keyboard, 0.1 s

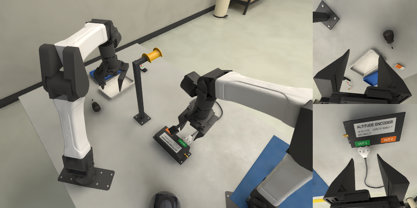R 122 555 321, -2 100 4, -73 -4 68, 60. L -199 513 523, -2 100 0, -99 -1 16, 75. Camera 641, 0 77 64, 100 0 0

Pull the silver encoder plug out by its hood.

R> f2
